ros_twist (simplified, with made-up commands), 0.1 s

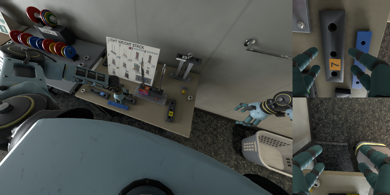R 444 -439 162, 0 0 -100, -100 -7 0, 64, tips 19 -40 131, 19 40 131, -19 40 131, -19 -41 131. L 349 291 58, 7 0 -100, -100 -4 -7, 51, tips 18 19 131, 19 -48 131, -19 -48 131, -19 26 132. Base. Camera 112 21 716, 42 15 -90, 34 -94 0

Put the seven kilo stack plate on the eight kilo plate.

right_twist: {linear: {x: 0.000, y: 0.000, z: 0.000}, angular: {x: 0.00, y: 0.00, z: 0.00}}
right_gripper: {position: 0.064}
right_thumb: {thumb_x: 0.000, thumb_y: 0.000, thumb_z: 0.000}
right_index: {index_x: 0.000, index_y: 0.000, index_z: 0.000}
right_middle: {middle_x: 0.000, middle_y: 0.000, middle_z: 0.000}
right_ring: {ring_x: 0.000, ring_y: 0.000, ring_z: 0.000}
left_twist: {linear: {x: 0.000, y: 0.000, z: 0.000}, angular: {x: 0.00, y: 0.00, z: 0.00}}
left_gripper: {position: 0.056}
left_thumb: {thumb_x: 0.000, thumb_y: 0.000, thumb_z: 0.000}
left_index: {index_x: 0.000, index_y: -0.016, index_z: -0.001}
left_middle: {middle_x: 0.000, middle_y: -0.016, middle_z: -0.001}
left_ring: {ring_x: 0.000, ring_y: 0.000, ring_z: 0.000}
cmd_vel: {linear: {x: 0.000, y: 0.000}, angular: {z: 0.00}}
